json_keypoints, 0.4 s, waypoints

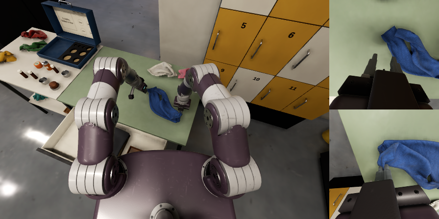R 483 -106 185, 1 0 -100, 26 97 0, 3. L 613 146 241, 34 -13 -93, -49 -87 -6, 40. Base. Head 0 60. Camera 11 0 1025, 50 0 -87, 0 -100 0
{"right": {"points": [482.5, -105.6, 304.6, 480.1, -117.1, 184.6, 486.2, -94.5, 184.6]}, "left": {"points": [571.8, 161.5, 352.9, 598.1, 120.4, 239.3, 627.2, 172.4, 242.9]}, "base": [0.0, 0.0, 0.000], "head": [-0.002, 1.048]}

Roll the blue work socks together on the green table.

{"right": {"points": [482.6, -105.8, 304.5, 480.5, -115.9, 184.5, 485.8, -96.6, 184.5]}, "left": {"points": [587.1, 88.2, 332.9, 628.3, 45.4, 224.4, 648.7, 101.5, 226.5]}, "base": [-0.1, 0.0, 0.000]}
